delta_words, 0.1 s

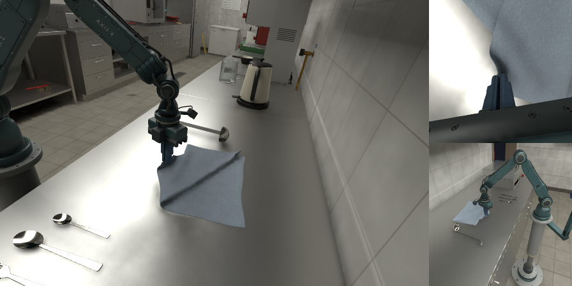R -97 407 562, -1 100 0, 82 0 -57, 2. Camera 433, 6 51 86, 99 -12 0

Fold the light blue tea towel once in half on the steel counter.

R right 22 up 39 near 19 cw 3 open 2
